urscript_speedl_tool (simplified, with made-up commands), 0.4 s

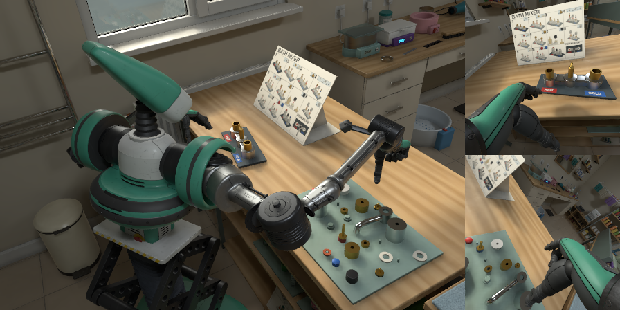R 357 706 875, 3 100 3, 54 -4 84, 72, tips 15 -12 123, 15 106 124, 6 44 75, -10 40 66, -21 39 60. L -219 853 1363, 36 89 -29, -70 5 -72, 96, tips 15 12 123, 21 -106 124, 4 -106 125, -13 -107 122, -28 -104 102. Base. Camera 927, -6 58 81, 100 10 0

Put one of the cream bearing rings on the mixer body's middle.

right: speedl(in_tool([-0.235, -0.103, 0.102, 0.06, 0.02, -0.06]), a=5)
right: rq_move(65)
right: set_thumb([0.000, 0.000, 0.000])
right: set_index([0.000, 0.000, 0.000])
right: set_middle([0.000, 0.000, 0.000])
right: set_ring([0.000, 0.000, 0.000])
right: set_little([0.000, 0.000, 0.000])
left: speedl(in_tool([0.000, 0.000, 0.000, 0.00, 0.00, 0.00]), a=5)
left: rq_move(0)
left: set_thumb([0.000, 0.000, 0.000])
left: set_index([0.000, 0.000, 0.000])
left: set_middle([0.000, 0.000, 0.000])
left: set_ring([0.000, 0.000, 0.000])
left: set_little([0.000, 0.000, 0.000])
set_base([0.000, 0.000, 0.000])
